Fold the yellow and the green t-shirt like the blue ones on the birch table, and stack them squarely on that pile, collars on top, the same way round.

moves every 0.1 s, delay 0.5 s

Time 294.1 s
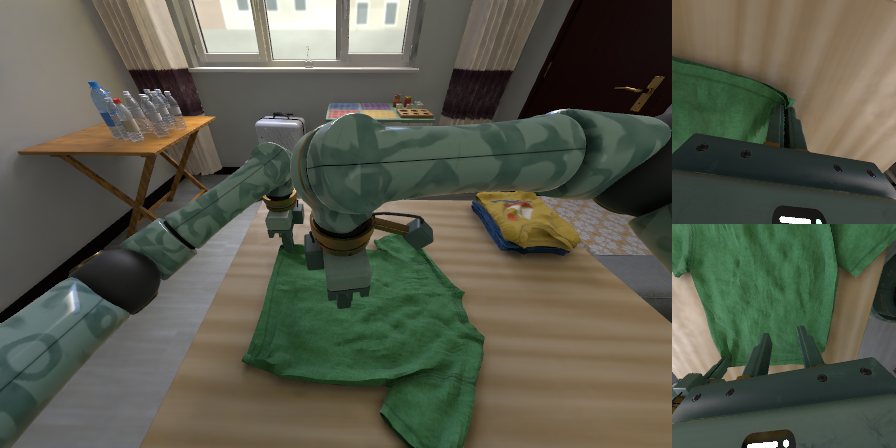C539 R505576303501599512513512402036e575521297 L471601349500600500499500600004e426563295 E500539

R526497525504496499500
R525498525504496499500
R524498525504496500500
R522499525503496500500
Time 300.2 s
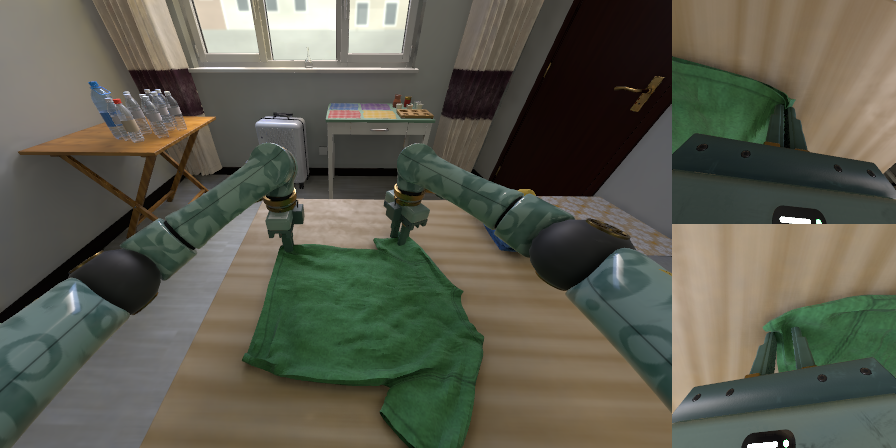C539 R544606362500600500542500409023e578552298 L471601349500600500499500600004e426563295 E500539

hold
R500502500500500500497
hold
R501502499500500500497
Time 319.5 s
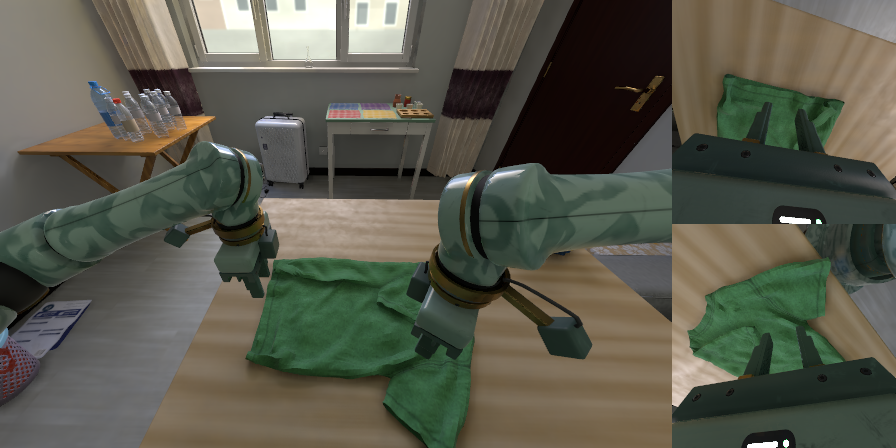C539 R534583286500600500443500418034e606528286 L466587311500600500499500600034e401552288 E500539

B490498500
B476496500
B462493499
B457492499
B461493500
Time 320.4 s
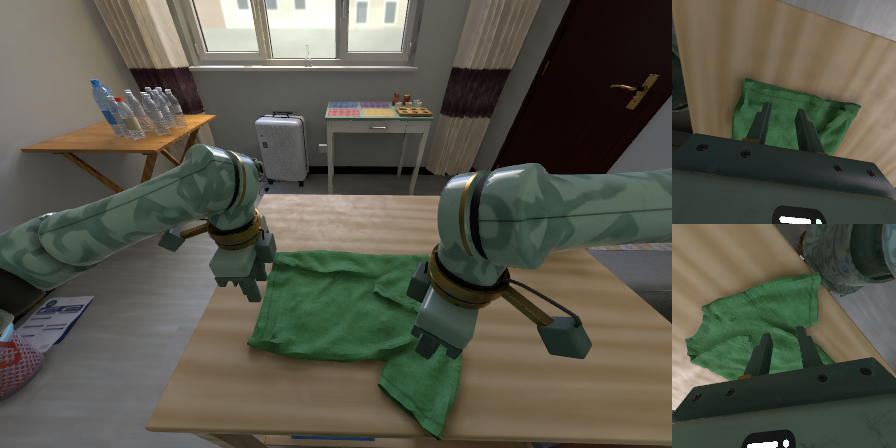C539 R534583286500600500443500418034e606528283 L465588309500600500500500600034e401553285 E500539

hold
hold
hold
hold
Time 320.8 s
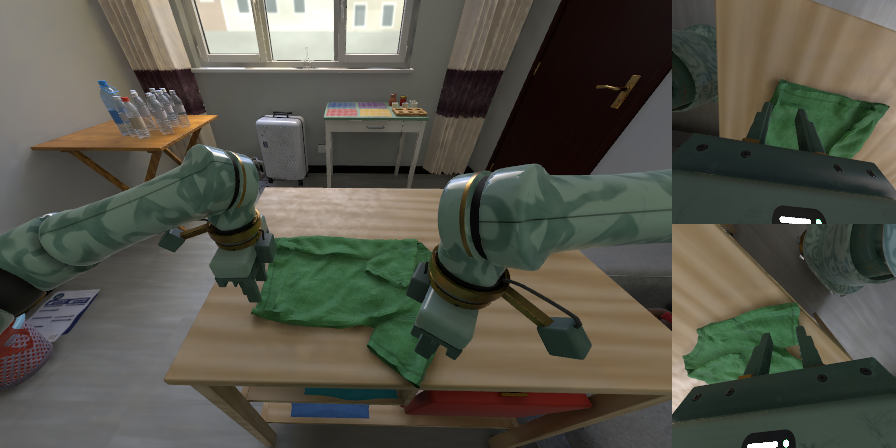C539 R534583286500600500443500418034e606528286 L465588309500600500500500600034e400553288 E500539

R500501499 L500500499
R499502499500501500500 L500501497
R499505499500502500500 L500503496
R498507499500502500500 L500505495
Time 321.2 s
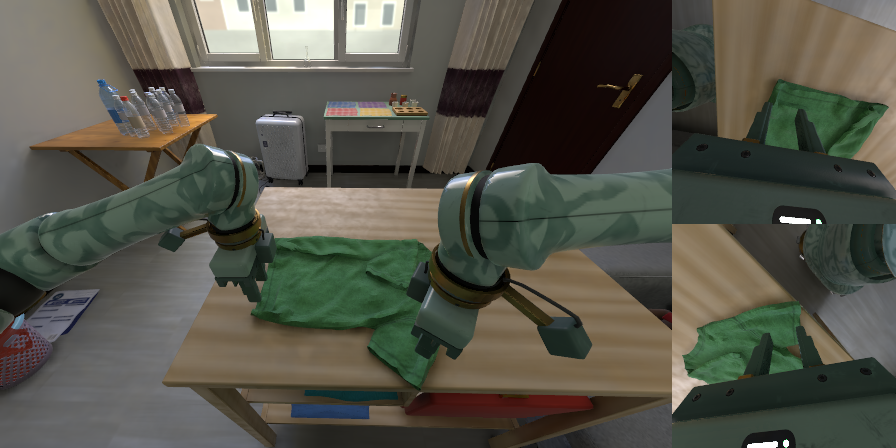C539 R534583286500600500443500418034e606528286 L465588309500600500500500600034e400553287 E500539

R498509498500502500500 L501507494
R497511498500503500500 L501508494
R498513498500504500500 L501509494
R498514499500504500500 L500510494
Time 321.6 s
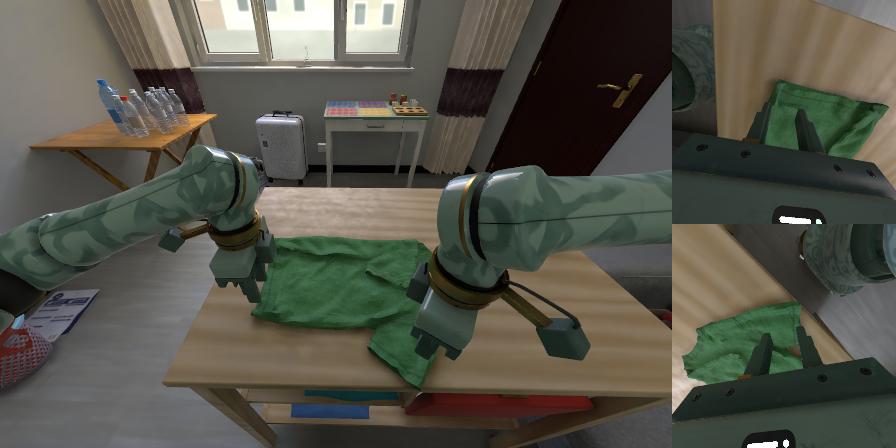C539 R534583286500600500443500418034e606528286 L465588309500600500500500600034e400553287 E500539

R498514499500505500500 L500512494
R498516499500505500500 L500512495
R498516498 L500513496
R499516498500502501500 L500512498
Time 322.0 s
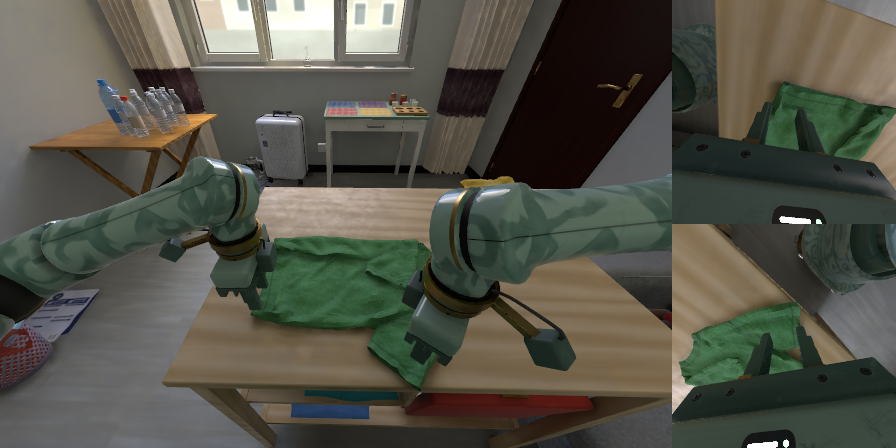C539 R533587285500600500440500420034e605531287 L466591307500600500500500600034e400555287 E500539

R499515499 L500512498
R500515499 L500512499
R500514499 L500512499e502514496
R500512499 L500510500
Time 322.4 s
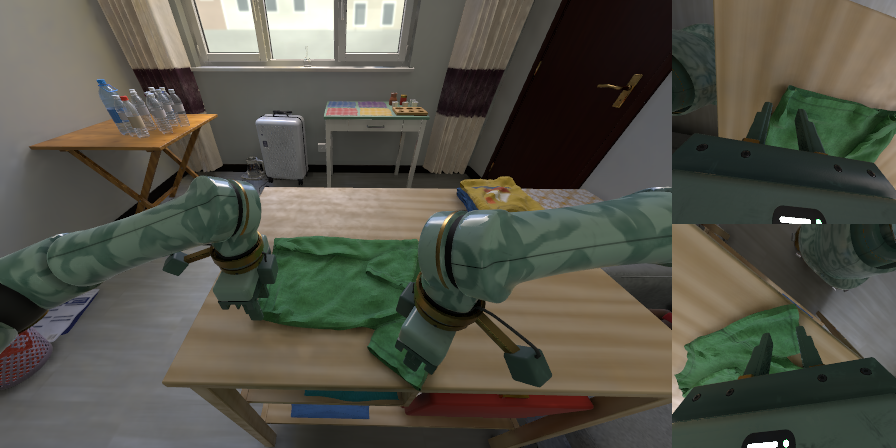C539 R532594285500600500435500424034e604534288 L466596305500600500500500600034e399559285 E500539

R500510500 L500508500
R500508500 L500506499
R500506500 L500505499
R500504499
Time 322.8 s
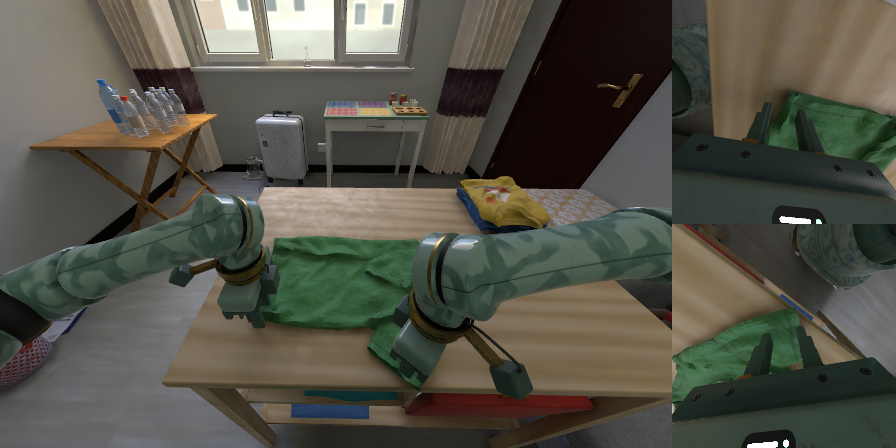C539 R532601285500600499433499425034e604541288 L466602304500600500499500600034e399565283 E500539

L500502499
hold
hold
R500503499500500500497 L500502500499500500497
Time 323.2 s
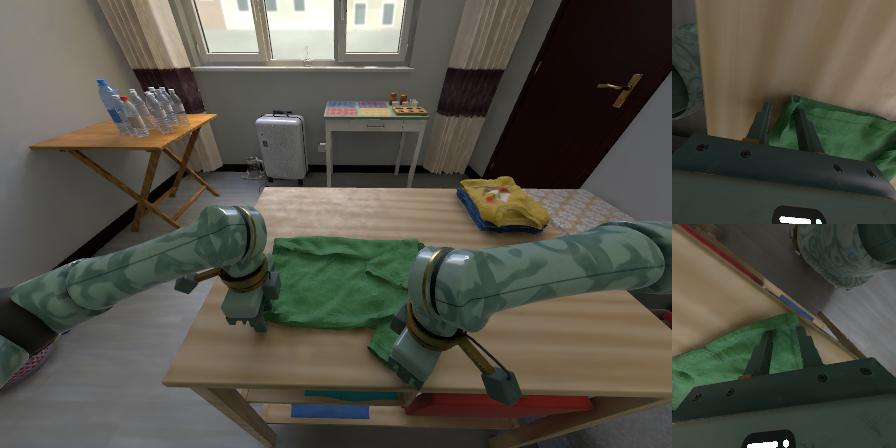C539 R532605285500600499434499425034e604543288 L466605304500600500500500600034e399568282 E500539

hold
R500503500500500499497 L501502499499500500497
hold
R500503500500500500497 L500502499499500500497
hold
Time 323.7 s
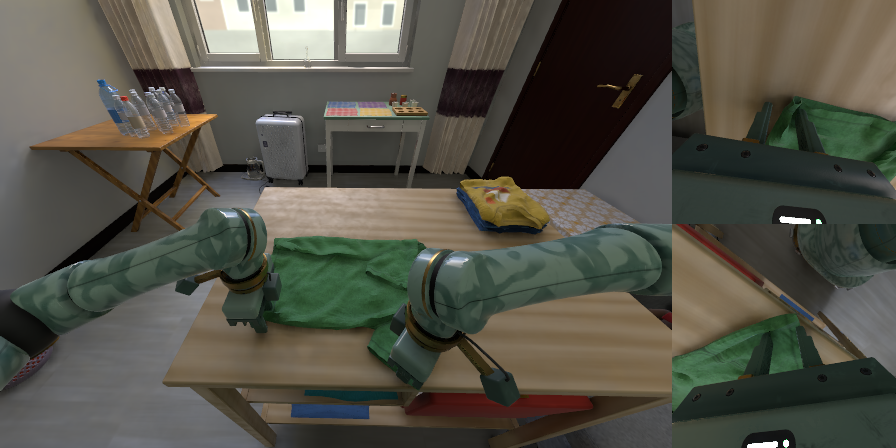C539 R532605285499600500434500425034e604544289 L466605304500600500499500600034e399568283 E500539

R500503500500500500497 L500502499499500500497
hold
R501503500500500500497 L500502499500500500497
hold
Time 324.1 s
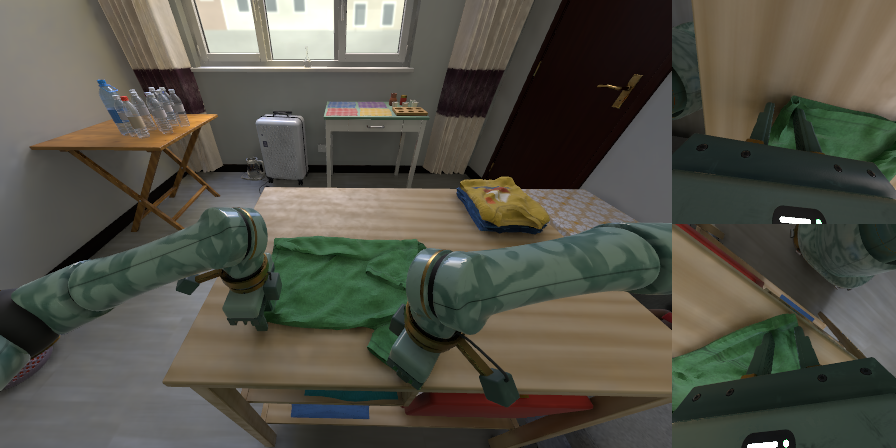C539 R532605285500600500434500425027e603543289 L466605305500600500499500600026e400568283 E500539

R500503500500500500497 L500502498499500500497
hold
R500503500500500499497 L500502499499500500497
hold
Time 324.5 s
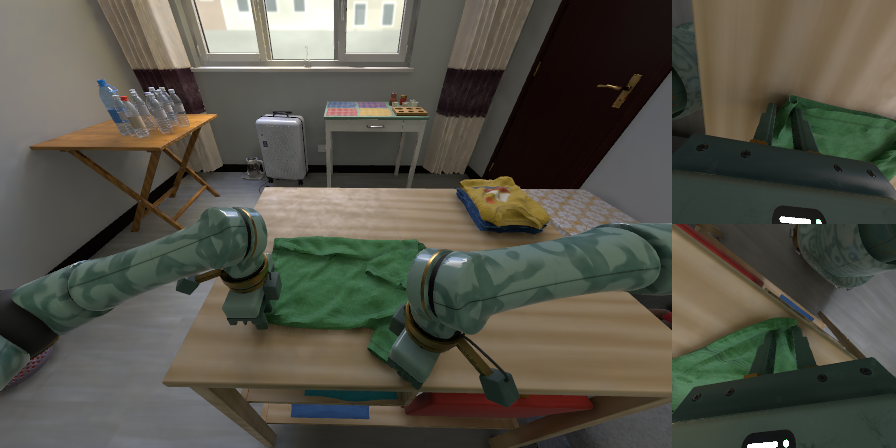C539 R532605285500600500434500425024e603543289 L466605305500600500499500600023e400568283 E500539

R501503500500500500497 L500502499499500500497
hold
R501503500500500500497 L500502499499500501497
hold
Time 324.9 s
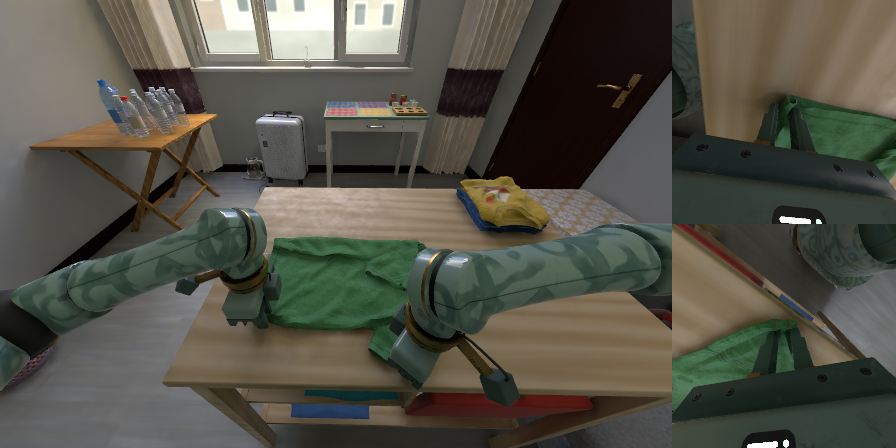C539 R532605285499600500434499425020e603544289 L466605304500600501499499600018e399568283 E500539

R500503500500500500497 L500502499500500500497
hold
R500503499500500500497 L500502499499500500497
hold
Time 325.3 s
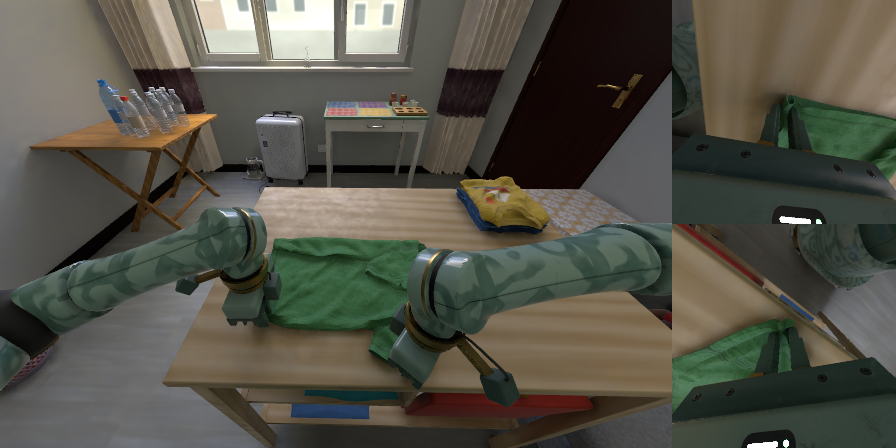C539 R532605285499600500434500425013e604543289 L466605304500600500499500600010e400568283 E500539

R501503500500500499497
hold
hold
L500503499500500500507
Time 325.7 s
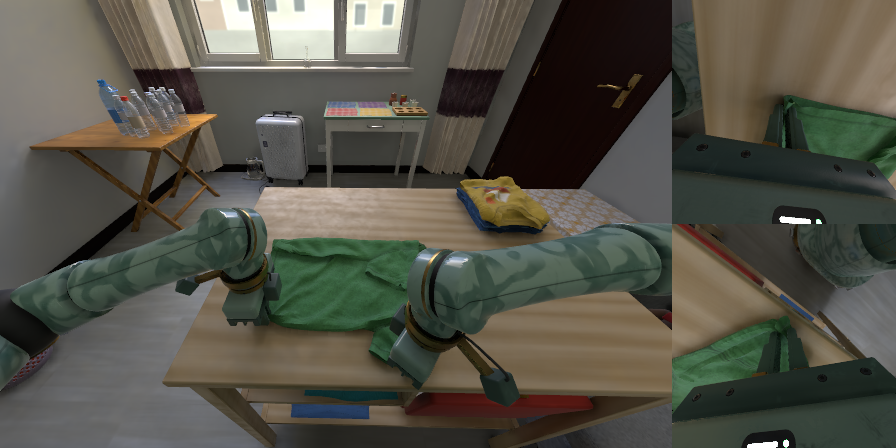C539 R532605285499600500434500425011e604544289 L466605304500600501499499600006e399568283 E500539

R500503500500500500500
hold
hold
hold
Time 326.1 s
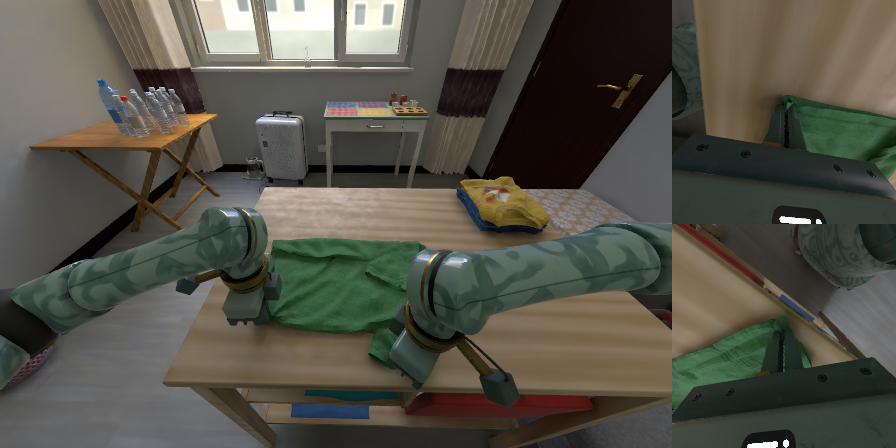C539 R532605285500600500434500425005e603543289 L466605304500600500499500600003e400568283 E500539

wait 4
R501500500500499500497 L500501499499500500504
R502497500500498500500 L500500499
R503494500500498500500 L500498500
R503491500500497500504 L500497500
R503489500500496500500 L500496500
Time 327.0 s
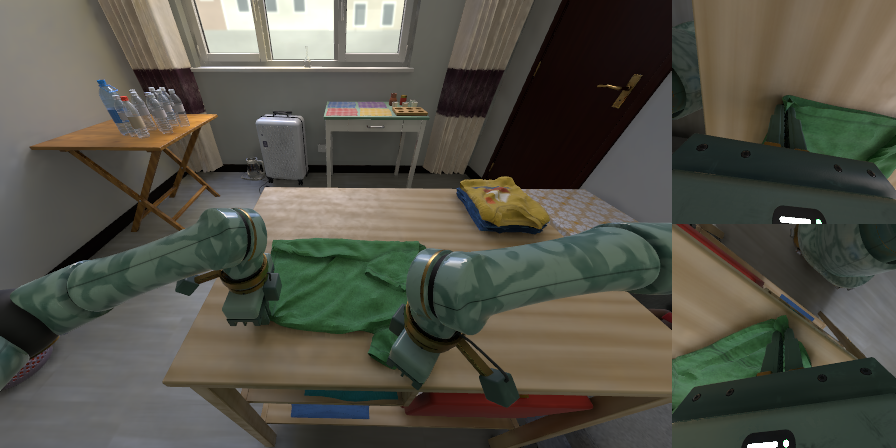C539 R532605285500600500434500425005e603543289 L466605304500600501499499600003e399568283 E500539

R503488500500496500500e503495498 L499495500
R503487500500496500500e502495498 L499494500
R503486500500495500500 L500494500
R503485501500494500500 L500494500
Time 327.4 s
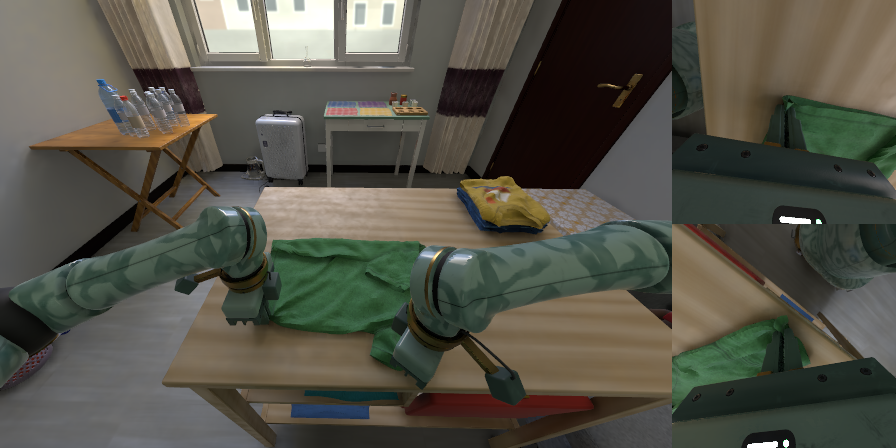C539 R533604285500600500435500424004e604542288 L466604304500600500499500600003e399567283 E500539

R503485502500494500500 L500495501499500500500
R503485505500493500500 L499495502
R504484507500491500500 L499495502498500500500
R504483509500491500500 L499494502
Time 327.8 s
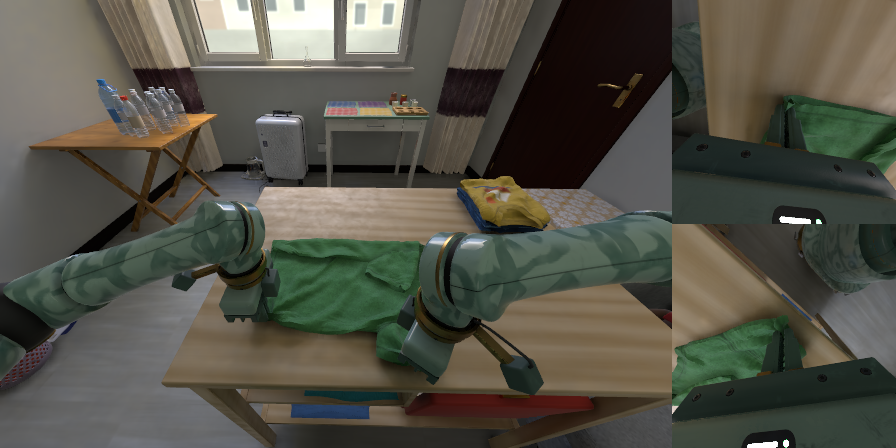C539 R534598285500600500441500419004e606539287 L466602304500600500499500600003e399565283 E500539

R504483512500491500500 L500494502498500500500
R503484514500490500500 L500495503
R503484515500489500500 L500496504498500500500
R502486517499489500500 L500496504497500500500
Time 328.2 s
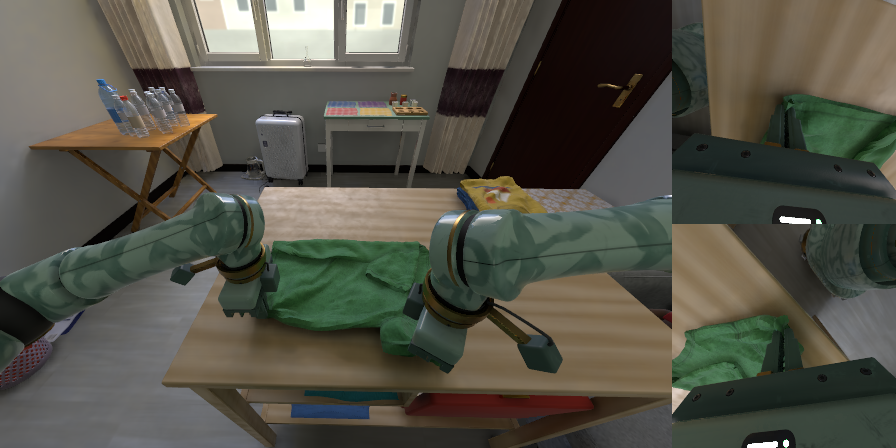C539 R535592287500600500448500414004e607536286 L465600305500600499499501600003e399563284 E500539

R501488518498489500500 L500496504496500500500
R501489520497489500500 L500497504495500500500
R501490522497488500500 L500497505495500500500
R501491524497488501500 L500497506495500500500
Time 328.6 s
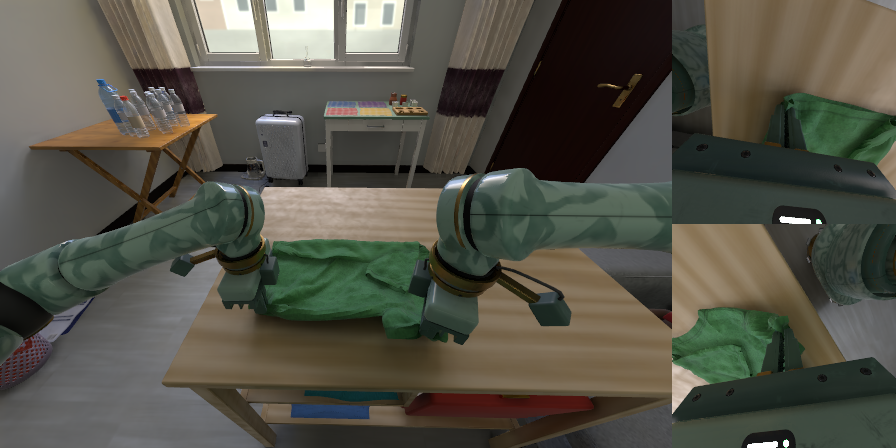C539 R537584293499600500463500407004e608532285 L465598307500600496499504600003e400561285 E500539

R501492525496488501500 L500497506495500500500
R500494526496488501500 L500498506494500500500
R500496526497489501500 L500498505494500500500
R500499526496490501500 L500499505495500500500
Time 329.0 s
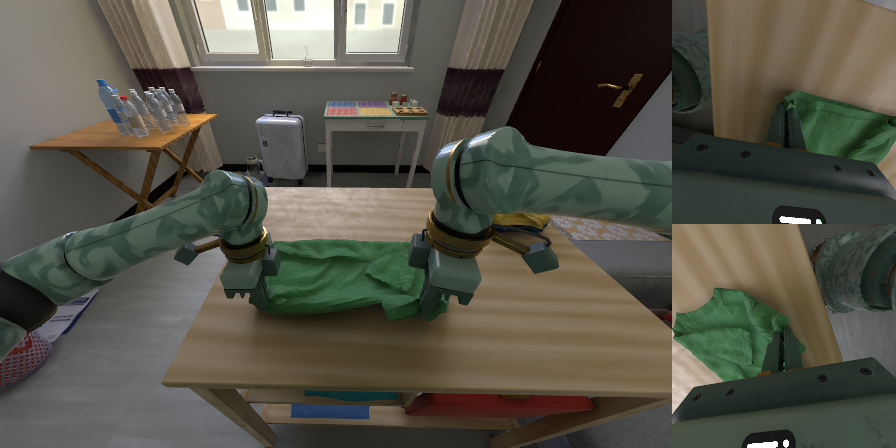C539 R537580300500600496476496403004e607532285 L465597308500599490499510599003e401559286 E500539

R500502526495491501500 L500500505495500500500
R499506526494491502500 L500501505495500500500
R499509526494491502500 L500501505495500499500e505494503
R499510524494491502500e480513510 L500501505495500500500
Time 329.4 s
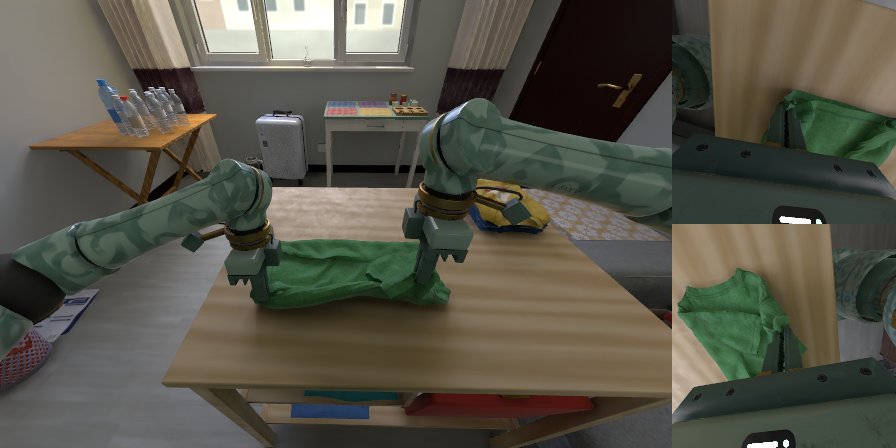C539 R538577312500599489496489401004e603532288 L465596311500598481499519598003e403557288 E500539

R499511522495492501500 L499501505495500500500
R500512520495492501500 L500502504495500500500
R500511519495492501500 L500502505496500500500
R500511516496493499500 L500502504496500500500
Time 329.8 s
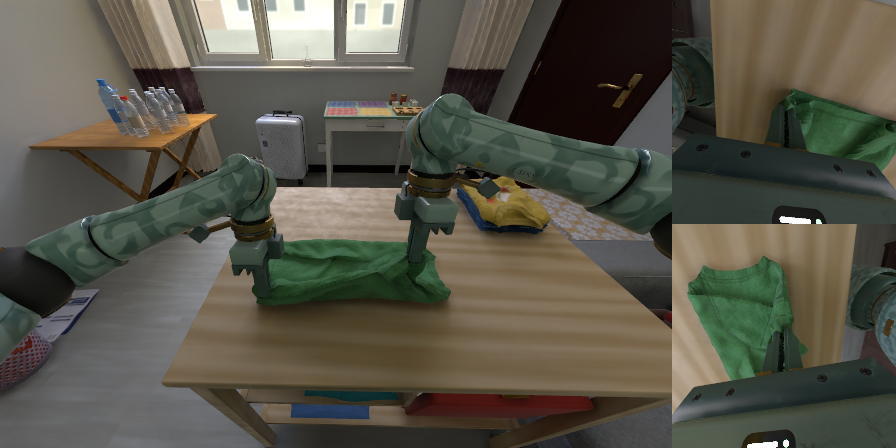C539 R538580323499598480509480402004e596535293 L465597314500596473500527596003e405555290 E500539

R499511514496493497500 L500502504497500500500
R499511512496493496500 L500502503497500500500e504495503
R499512511497494497500 L500502503497500500500e503493503
R500512510497494497500 L500502503497500500500
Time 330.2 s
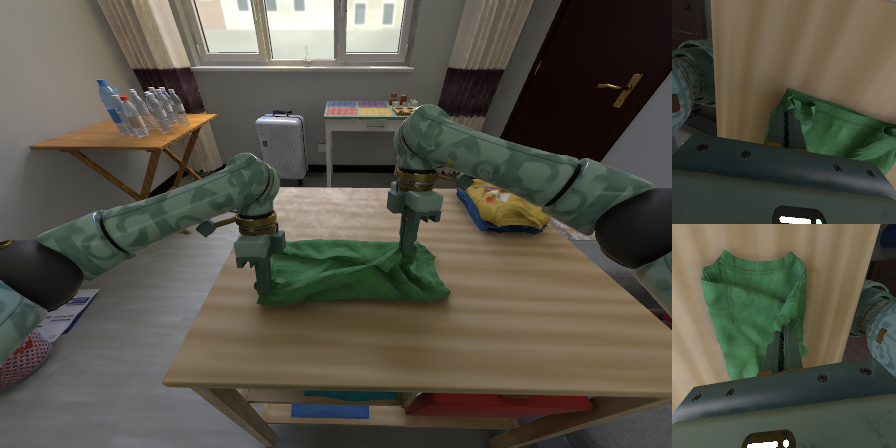C539 R538584332500596473520473406004e589539296 L465597316500594467499533594003e407555291 E500539

R500511509497494497500e476501504 L500502503498499500500
R500510508497495497500e477500503 L500502502498500500500
R500509507498496498500e479503502 L500502501498500500500
R500510505498496498500 L500502502498500500500
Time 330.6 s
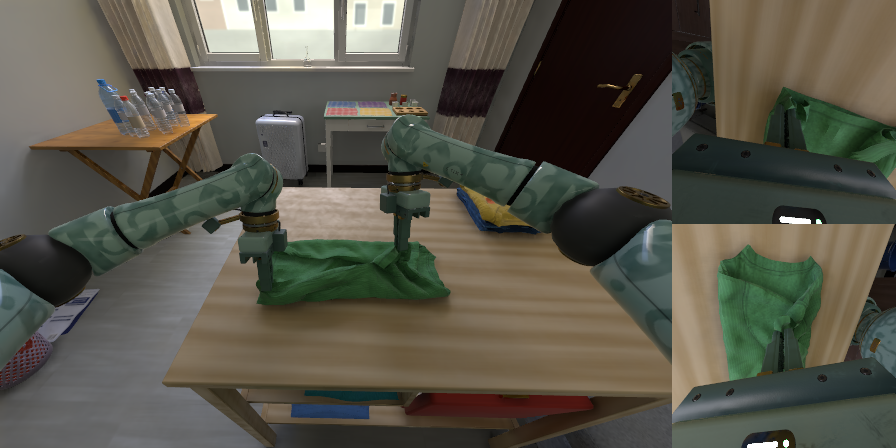C539 R537590338507594466529465411004e577541299 L465599318500592462500538592003e410553293 E500539

R500508504498496498500 L500502502
R499507503498497498500 L500502501499500500500
R500506503499497498500 L500501501499500500500
hold
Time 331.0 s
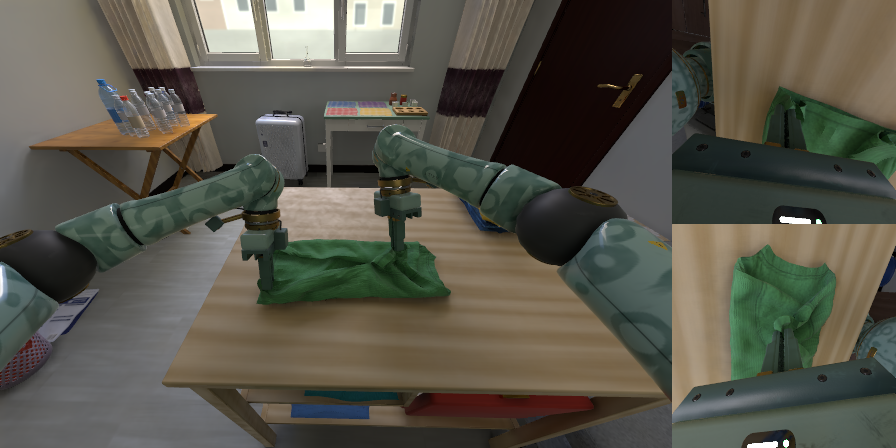C539 R537594342513592462534460415004e567542300 L465600319500591459499541591003e412553293 E500539

hold
L500499499
hold
hold
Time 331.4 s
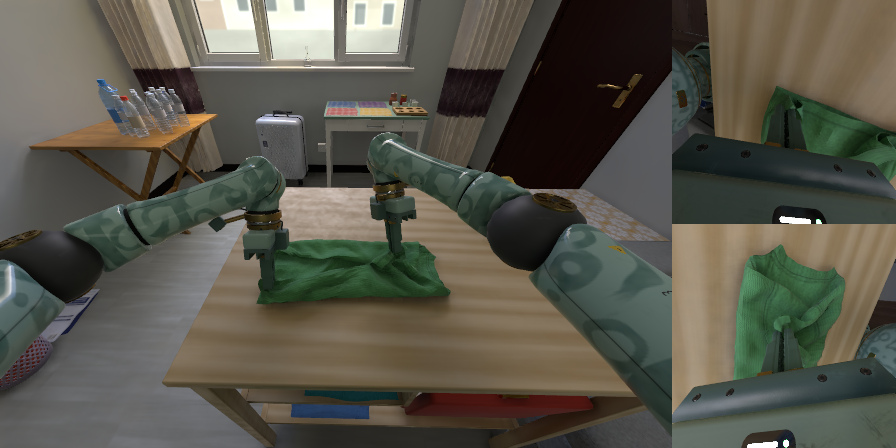C539 R537597343517590460536457418004e561544300 L465601320501590457499543590003e413553294 E500539

R500500498
R500500497
R500500495
R500500494
R501500493
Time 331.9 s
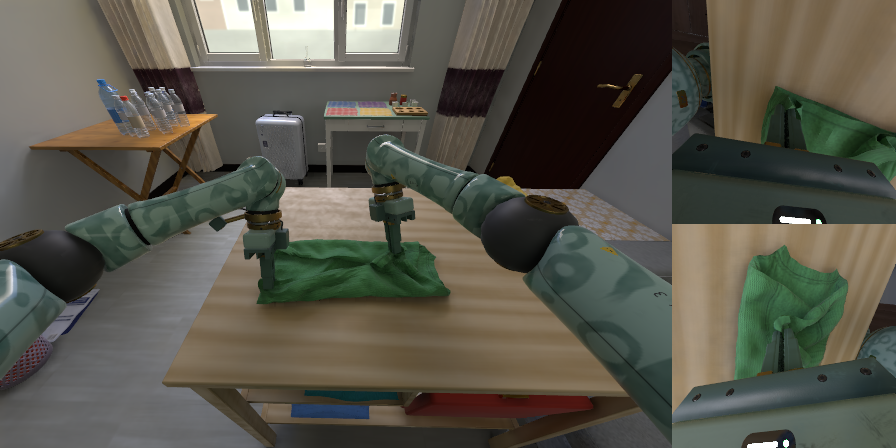C539 R537598344518590461537457418004e559545300 L465601320501590457499543590003e413553294 E500539

R501500493
R501500492
R500501491
R500501491
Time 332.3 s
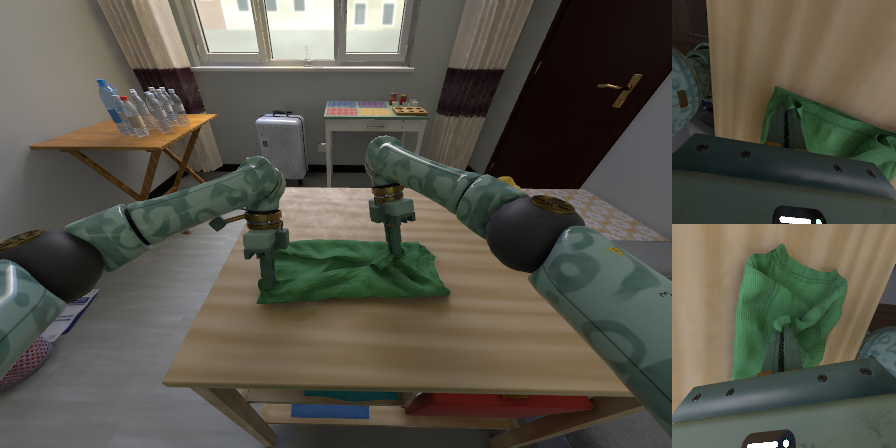C539 R537598342519590461537457418004e561545300 L465601320501590457499543590003e413553294 E500539

R500501492
R500500493
R500500494
R500500495
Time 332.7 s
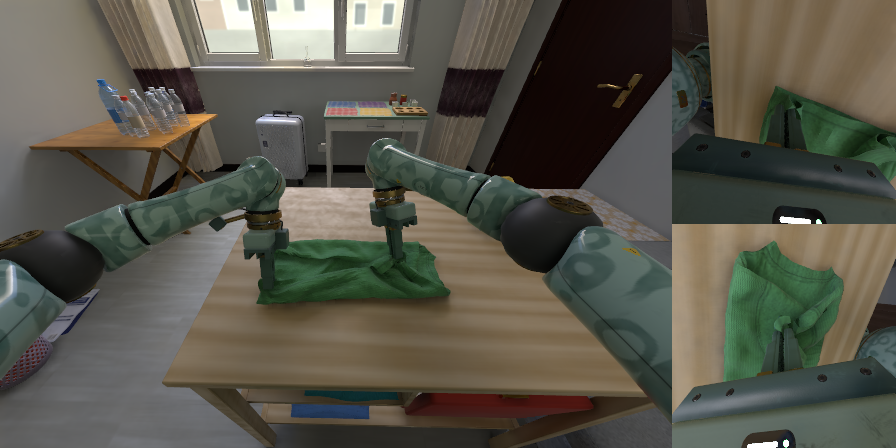C539 R538599340519590461537457418004e566545300 L465601320501590457499543590003e413553294 E500539

R501500496
R500500498499500500500
R500499499
hold
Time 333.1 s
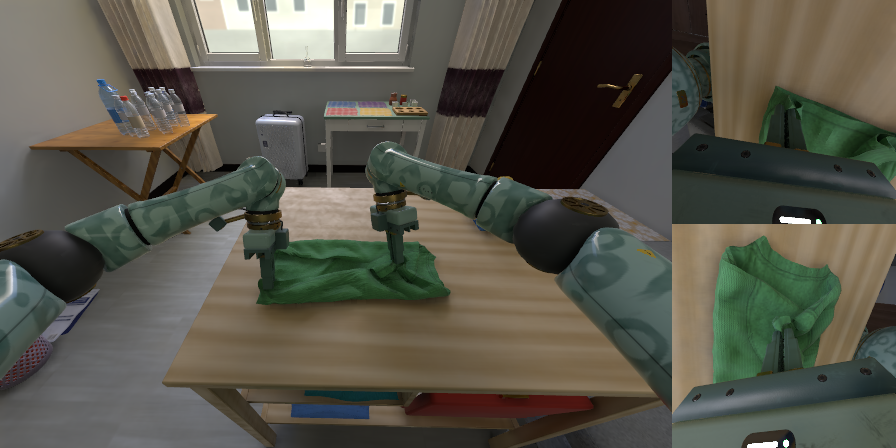C539 R538599336518590461537457418004e570545300 L465601320501590457499543590003e413553294 E500539

hold
hold
hold
hold
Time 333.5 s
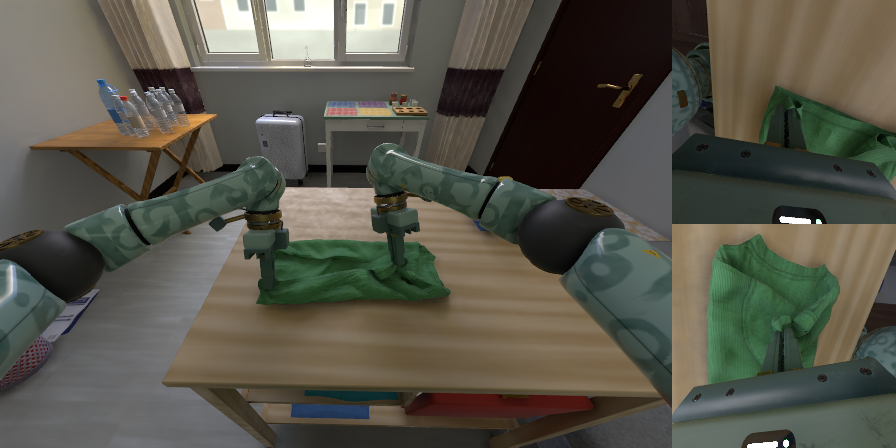C539 R538599335518590460537456418004e571545300 L465601320501590457499543590003e413553294 E500539

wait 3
R500497498501501501500
R500495497502502501500
R501493496502503501500
R501491495502504502500
R500489493503505503500
R501488492504505503500
R501487490504506503500
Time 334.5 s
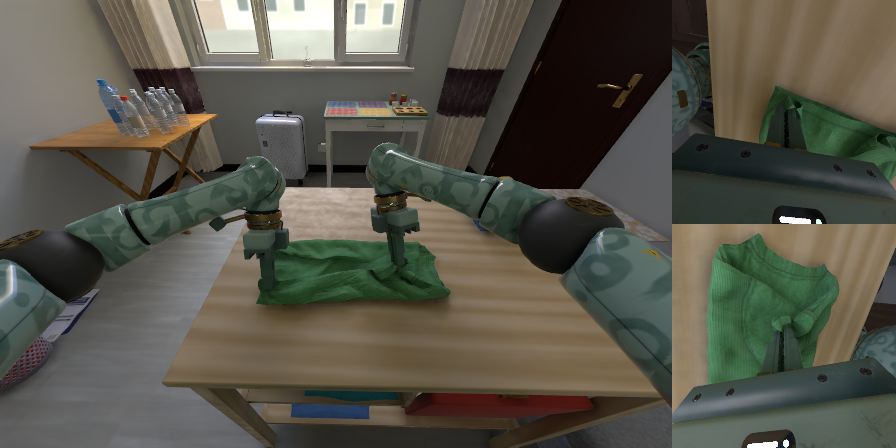C539 R538599335518590460537457418004e571545300 L465601320501590457499543590003e413553294 E500539

R501487489504507503500
R501486487504508504500
R501486485505508504500
R501487483506509503500
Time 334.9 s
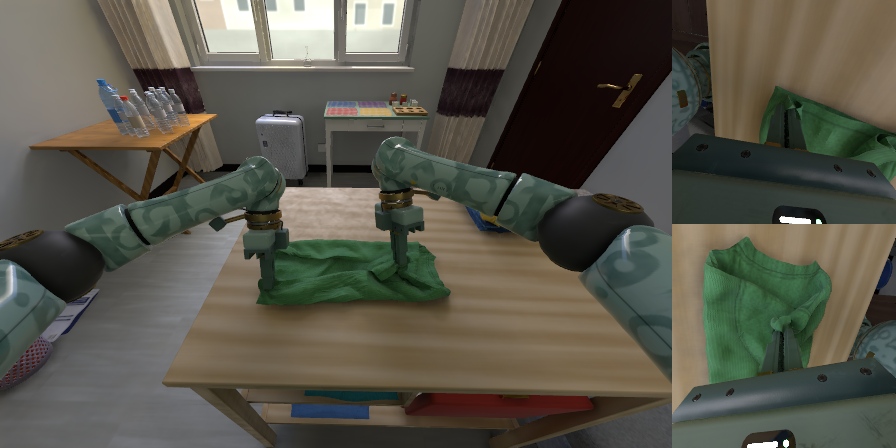C539 R538596333513592463533461414004e577543299 L465601320501590457499543590003e413553294 E500539

R501487482506509501500
R501487480506509500500
R501488477506510499500
R502489475507510498500
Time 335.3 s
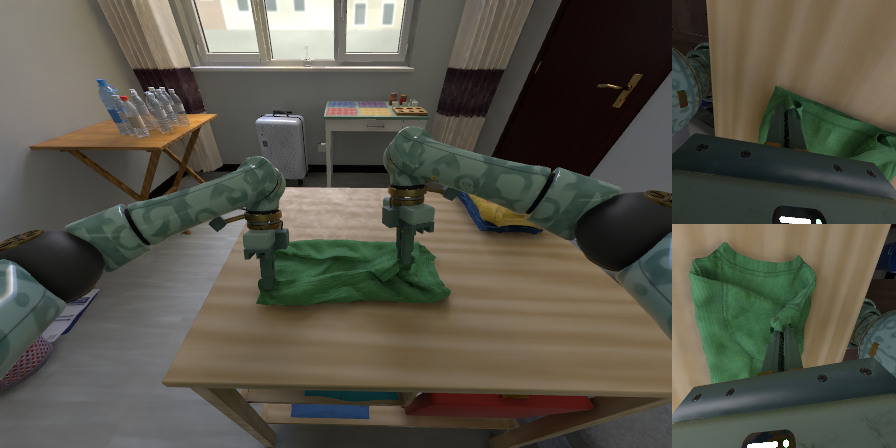C539 R538591329505595468526468409004e587541296 L465601320501590457499543590003e413553294 E500539

R502491475507510498500
R501493475507510498500
R500497476506510498500
R500500477504509498500e509498494
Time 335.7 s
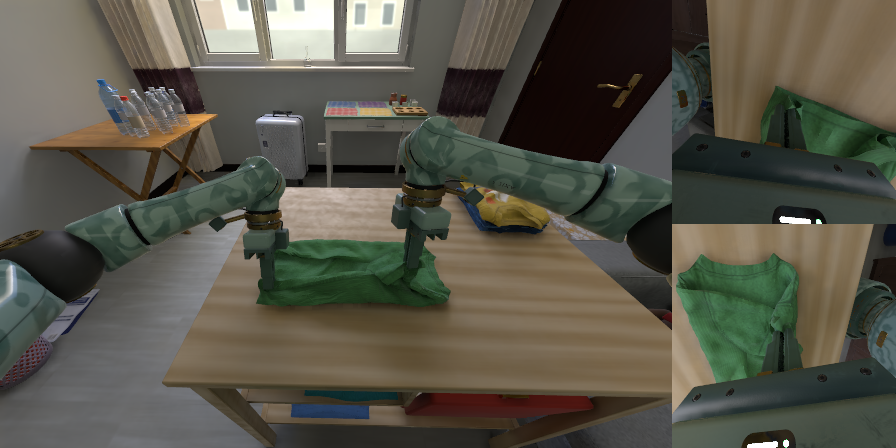C539 R538585322500597477515478404004e597538292 L465601320501590457499543590003e413553294 E500539

R501502478503509499500
R501504479503509500500
R501505480503508500500
R500507481503507499500
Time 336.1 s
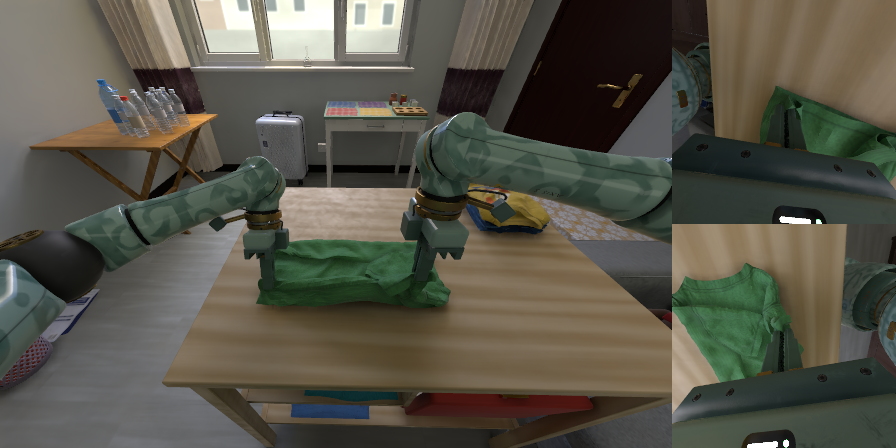C539 R539582312499599488500488401004e604534288 L465601320501590457499543590003e413553294 E500539

R500507483503507499500
R500506486502506500500
R500506488501505500500
R500505490501503500500
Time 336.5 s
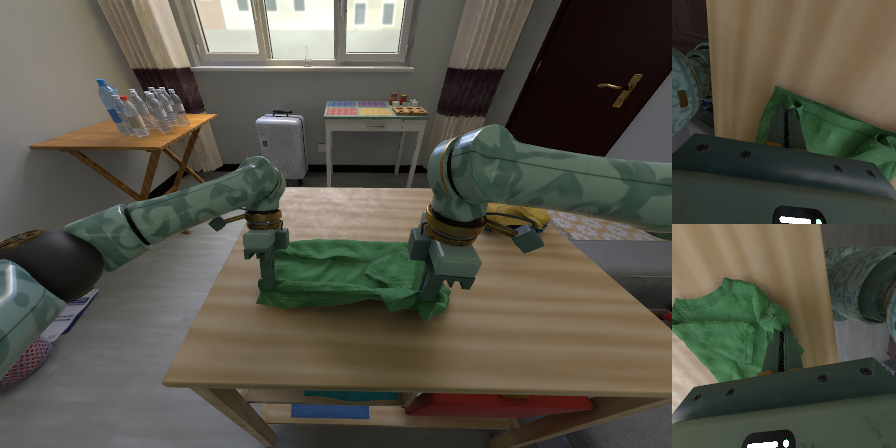C539 R539583302499600495485495401004e609533284 L465601320501590457499543590003e413553294 E500539

R500504492501502500500
hold
R500500498500501500500
hold
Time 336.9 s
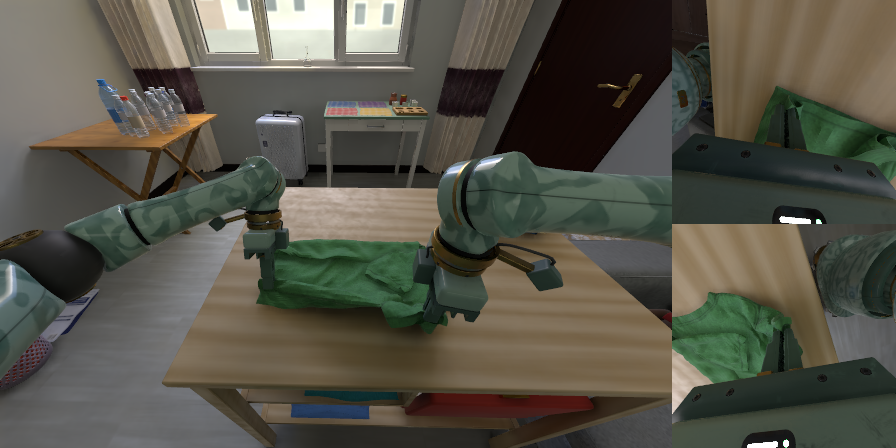C539 R539585296500600499477498403004e610533284 L465601320501590457499543590003e413553294 E500539

hold
R500498502500499499500
R500497504500498500500
R500496507499497500500
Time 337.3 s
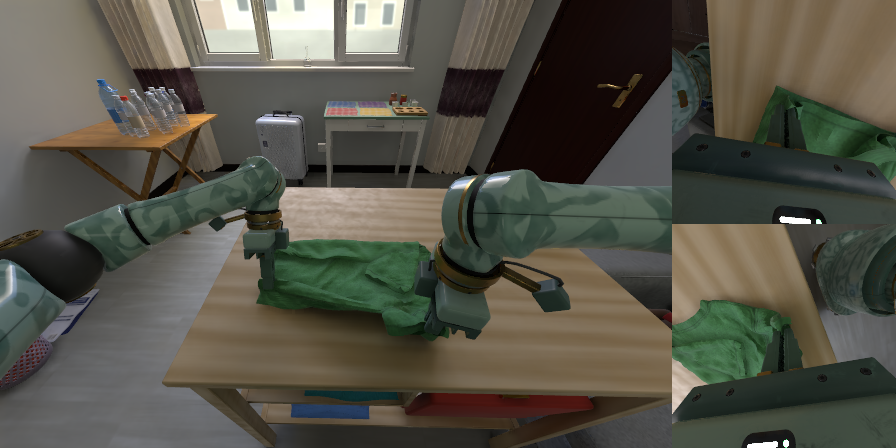C539 R539587293499600500473499404004e610533283 L465601320501590457499543590003e413553294 E500539

R500496508499496500500
R500495511498494500500
R500494512498494500500
R500494514498493501500
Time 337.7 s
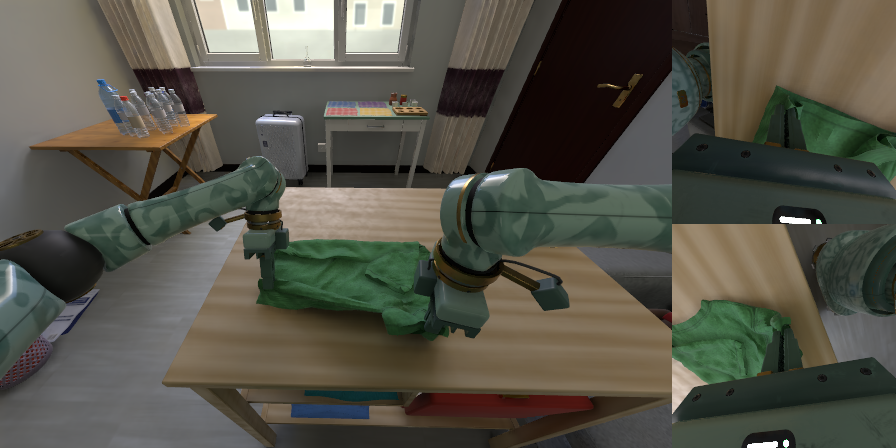C539 R539587294500600499474499403004e610533283 L465601320501590457499543590003e413553294 E500539

R499494515498492501500
R499495517497492500500
R499496518497491500500
R499498518497490501500
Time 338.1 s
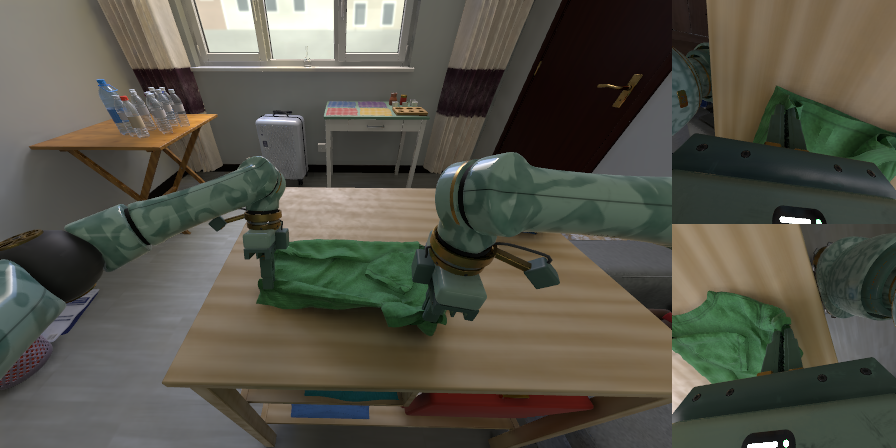C539 R539585298500600496482497402004e609533284 L465601320501590457499543590003e413553294 E500539

R500499519496490501500
R500501520495491501500
R499502520494491502500
R499505520493491502500
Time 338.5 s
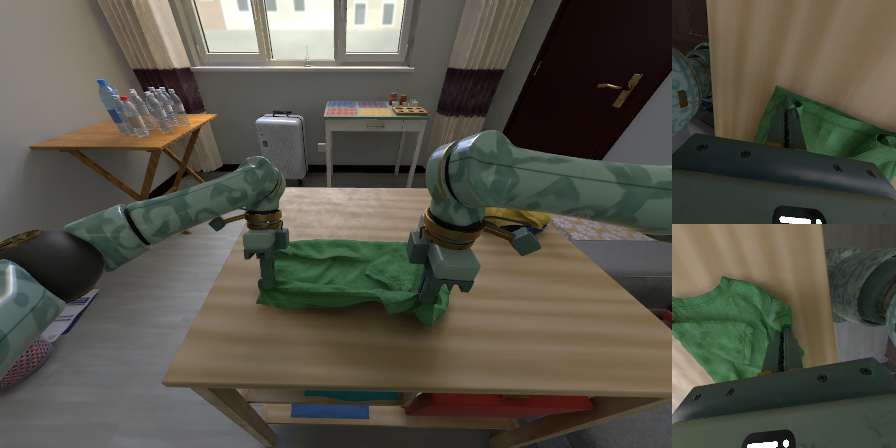C539 R539583305500600492493492401004e606533286 L465601320501590457499543590003e413553294 E500539

R499507521493491502500
R499508520493491502500
R499508518493491502500
R499509516494492500500
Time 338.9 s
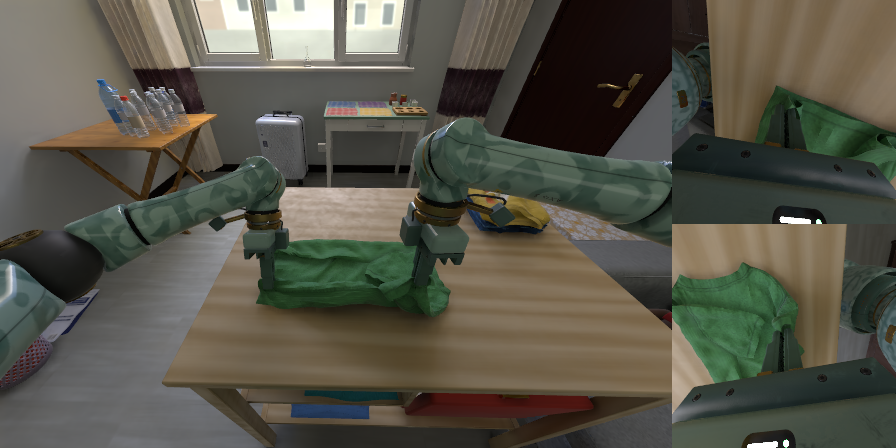C539 R539584314499599484507484401004e602536289 L465601320500590457499543590003e413553294 E500539

R500509515495492498500
R500509514495493497500
R500510513495493496500
R499510511495494496500
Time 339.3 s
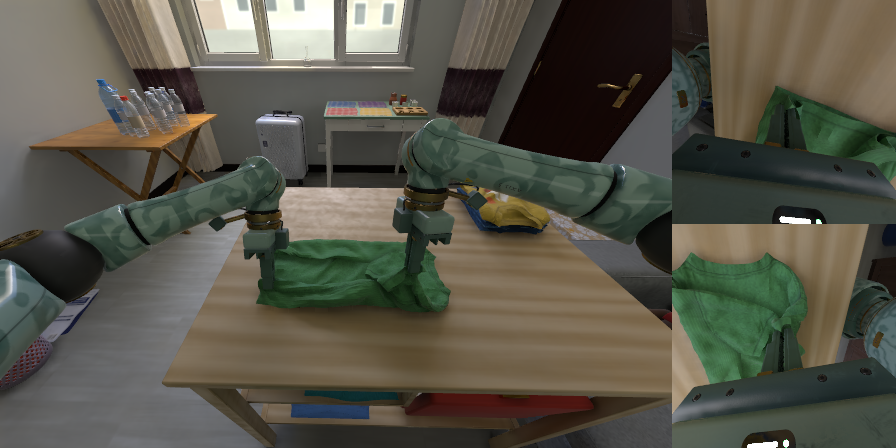C539 R538587321499597475519475405004e597538292 L465601320500590457499543590003e413553294 E500539

R499510509496494496500
R500510508497495496500
R500510507497495496500
R500508506497496497500
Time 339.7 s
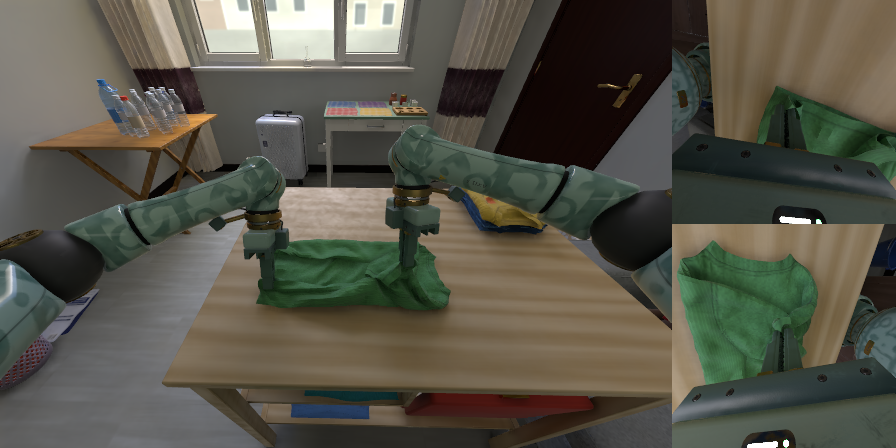C539 R538591328506594465529465411004e586540297 L465601320500590457499543590003e413553294 E500539

R500506504498496498500
R500505503498497498500
R500504502
R500502501499499499500
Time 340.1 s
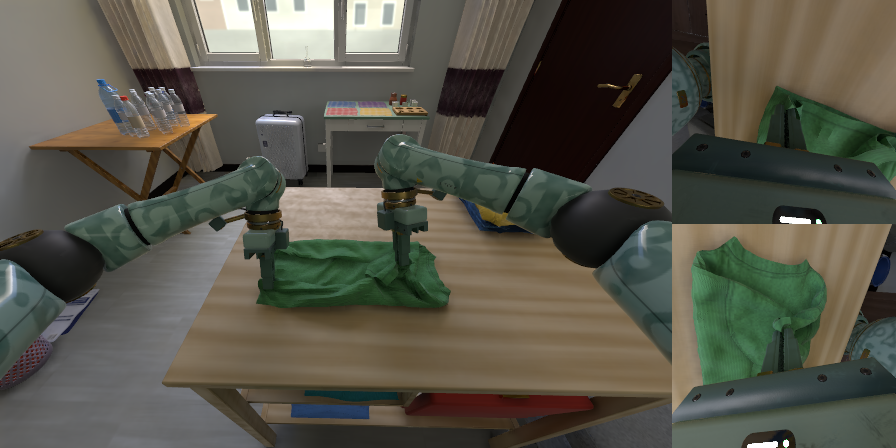C539 R538595332514591461533459415004e579541299 L465601320500590457499543590003e413553294 E500539

hold
R500499499
hold
hold
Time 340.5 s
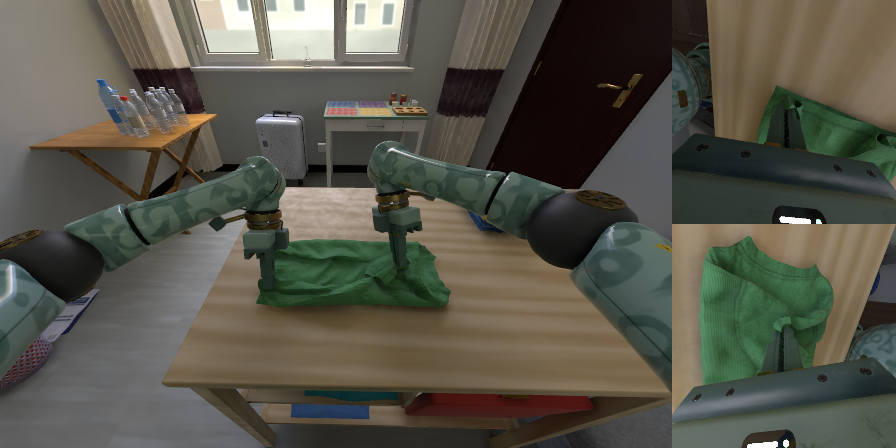C539 R538598334519589458536454419004e572543300 L465601320500590457499543590003e413553294 E500539

hold
R501499501
R502500502
R502500503
R502499503
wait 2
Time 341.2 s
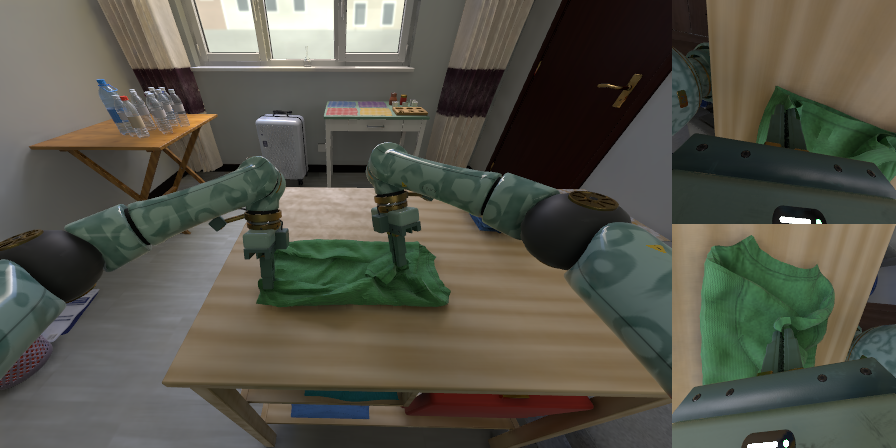C539 R538598334519589458536454419004e571543300 L465601320501590457499543590003e413553294 E500539

hold
hold
hold
hold
